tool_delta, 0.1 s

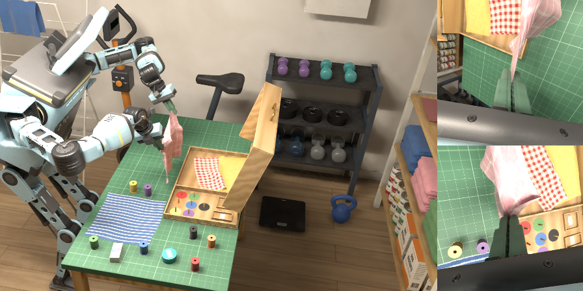R -193 1076 1513, 40 87 28, 92 -38 -11, 1. L -157 1045 1747, 50 86 -8, -85 51 14, 2. Base. Camera 1280, 3 57 82, 100 -4 0

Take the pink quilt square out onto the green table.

R496487511500499500499 L499515510500500500499
